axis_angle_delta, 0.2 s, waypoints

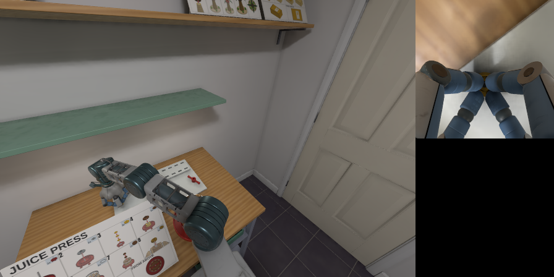R 693 248 30, 1 0 -100, 11 -99 0, 11, tips 0 -15 153, 15 0 154, 0 15 154, -15 0 154. Base. Camera 13 114 781, 69 -46 -55, -55 -83 0

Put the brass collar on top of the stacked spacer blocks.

position: -0.1 0.0 0.1; rotation: -0.39 0.80 0.46 0.2; gripper: 0.0; thumb: 0.0 1.1 -0.6; index: -2.2 0.0 -1.4; middle: 0.0 -2.1 -1.4; ring: 2.2 0.0 -1.4
base: 0.0 0.0 0.0
